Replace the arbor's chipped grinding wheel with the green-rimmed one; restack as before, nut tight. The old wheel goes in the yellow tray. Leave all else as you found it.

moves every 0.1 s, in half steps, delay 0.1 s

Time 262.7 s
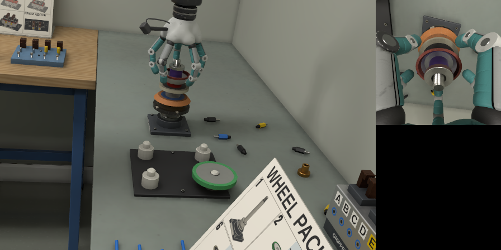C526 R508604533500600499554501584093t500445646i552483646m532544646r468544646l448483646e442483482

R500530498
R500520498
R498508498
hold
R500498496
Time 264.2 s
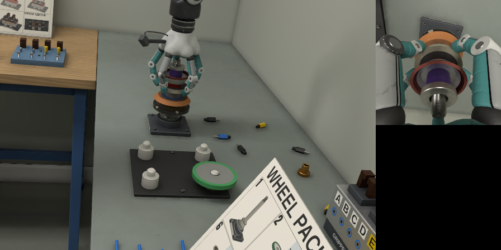C526 R508609533500600500554500584072t500456646i543487646m526536646r474535646l458486646e443485483

Rt500527489r523470483
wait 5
R500494498
hold
hold
hold
R498480498
R498464498
R498450498
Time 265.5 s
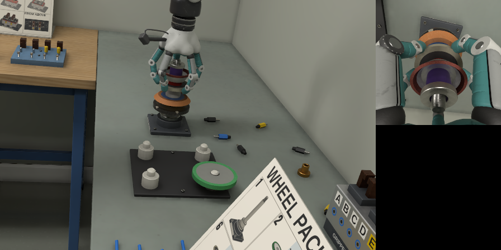C526 R508605534500600500554500584072t500456646i543487646m526536646r474536646l458487646e442483482

R500442498
R500438498
R500442496i462510481m479468482
R500444496
R500446496
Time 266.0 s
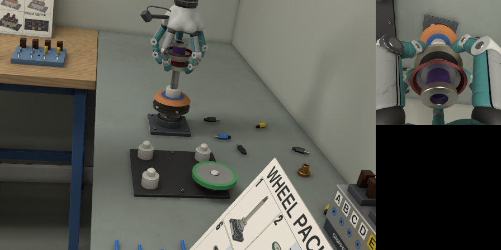C526 R508591533500600500554500584072t500456646i543487646m526536646r474536646l458487646e438477478

R505458488
R511472477
R520492457
R527506441
R536520426
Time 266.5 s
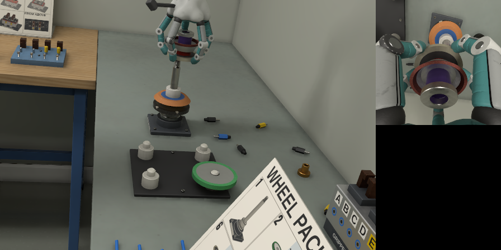C526 R512586525500600500554500584072t500456646i543487646m526536646r474536646l458487646e438474474

R540530420
R540544418
R538552420
R536558424
R534562430
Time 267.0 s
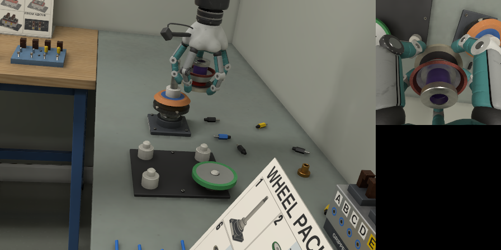C526 R523599504499600500554500584072t500456646i543487646m526536646r474536646l458487646e447479467

R529570439
R525574449
R516570463
R509558474
R505542488i461510482l536510484
